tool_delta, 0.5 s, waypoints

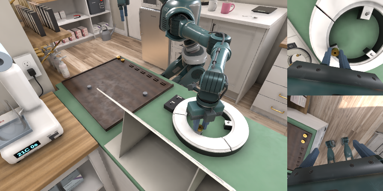R -154 325 1252, 0 100 0, 11 0 99, 110. L 187 505 393, 0 100 0, 99 0 16, 24. Base. Camera 559, -3 65 76, 100 5 0

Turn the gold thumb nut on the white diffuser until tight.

R500500500 L499501501499499498512 B500500500
